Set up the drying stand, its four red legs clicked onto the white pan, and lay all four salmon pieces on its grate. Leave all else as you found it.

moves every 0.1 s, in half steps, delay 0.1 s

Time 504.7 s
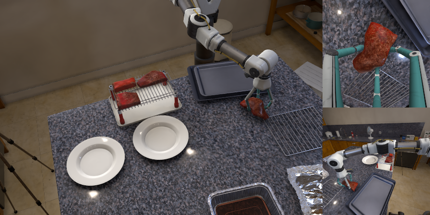C548 R599809521500600500593500536060t500455699i529521699m477517698e529723577

R500474500t500513499i493491498m505493498
R500484504t500511499i496493499m502495499
Rt500509500i498494500m500496500
Rt500508500i499495500m499497500
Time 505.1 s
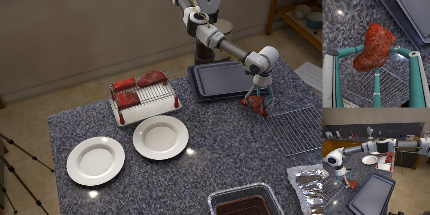C548 R599806521500600500593500536059t500456699i529521699m478516698e529722577

Rt500507500i499495500m500497500
Rt500511499i494492499m504494499
Rt500516498i488489497m511491497
Rt500518497i486487496m513489496
hold
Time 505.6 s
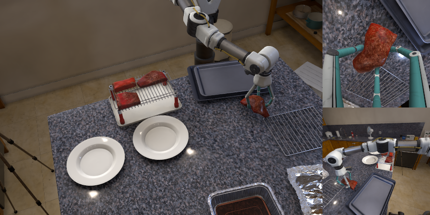C548 R599806521500600500593500536063t500454700i531522700m475518699e529722577

Rt500512498i493491498m505494498
Rt500510499i496493499m501496500
Rt500508500i498494500m499498501
Rt500507500i499495500m498498501
Rt500507500i499495500m499497500
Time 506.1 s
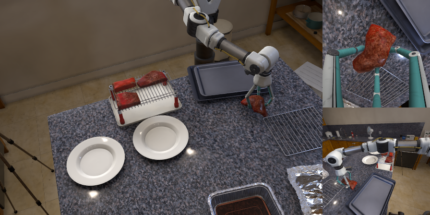C548 R599806521500600500593500536058t500456700i529521699m478516699e529722577

Rt500508499m500497499
Rt500508499i498494499
Rt500511499i494492499m504494499
Rt500514498i490490498m509491498
Rt500518497i485487496m513489496
